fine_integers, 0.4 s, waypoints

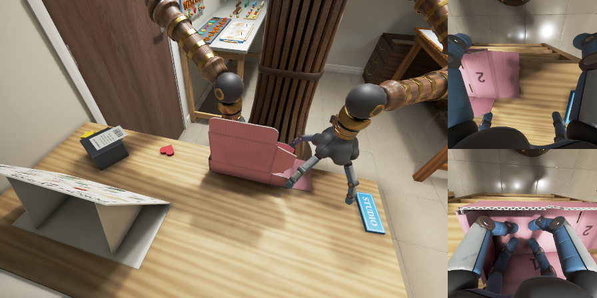R 653 -156 818, -1 11 -99, 69 72 7, 37, tips 0 -25 174, 31 0 177, 0 31 178, -25 -1 175. L 658 129 836, 0 -7 -100, -70 71 -5, 195, tips 0 127 167, 127 0 168, 0 -127 167, -127 0 168. Base. Camera 1153 -66 1396, -66 -18 -73, -26 96 0
65290,-15571,81848,-11436,-28708,-1537,3671,0,-2505,17405,3067,14,17742,-23,3126,17809,-2537,-53,17457,65822,12942,83592,11815,-28827,1033,19540,0,12717,16730,12697,13,16750,-15,-12690,16732,-12653,-20,16773,0,0,0

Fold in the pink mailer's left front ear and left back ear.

65208,-15445,80922,-11414,-28665,-1761,4290,0,-3120,17806,3081,13,17738,-23,3094,17810,-3138,35,17757,65810,12690,82886,11818,-28849,981,19540,0,12964,16476,12978,13,16511,-15,-12971,16507,-13062,-20,16528,14,-6,0
